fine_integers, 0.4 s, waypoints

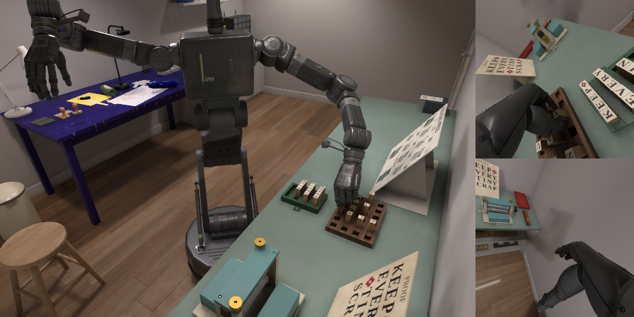R 394 -463 480, 0 0 -100, 100 0 0, 96, tips 15 -12 123, 21 106 124, 4 106 125, -13 107 122, -28 104 102. L 526 360 63, 10 11 -99, -74 67 0, 9, tips 15 -30 124, 16 -64 125, 6 -44 74, -10 -40 66, -21 -39 60. Base. Camera 1251 -74 722, -85 10 -52, 13 99 -3
39443,-46257,47982,22193,22226,44,9600,1493,-1204,12306,2112,10564,12424,394,10632,12532,-1255,10668,12163,-2816,10435,10223,52636,35961,6266,-12243,27489,859,902,1512,-2985,12433,1554,-6417,12524,636,-4356,7410,-972,-3992,6605,-2135,-3907,5963,0,0,0

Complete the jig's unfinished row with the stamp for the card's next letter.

39489,-46313,47947,22228,22232,8,9600,1492,-1201,12307,2112,10562,12425,393,10631,12533,-1256,10666,12164,-2816,10434,10224,52584,35889,5603,-12233,27565,799,142,1516,-3597,12435,1556,-6000,12525,619,-4294,7331,-982,-3943,6488,-2067,-3908,5892,-2,3,-3
